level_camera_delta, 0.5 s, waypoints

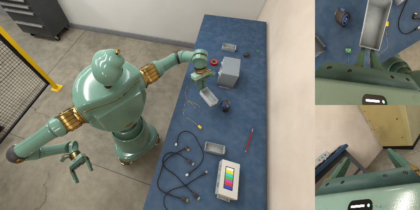R -510 1044 138, 57 7 -82, -78 36 -51, 110. L 228 832 604, 17 93 -31, -88 1 -47, 17. Base. Camera 1832, -5 86 51, 100 6 0

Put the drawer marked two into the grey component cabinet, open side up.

R500500500 L497494667501446501483 B500500500
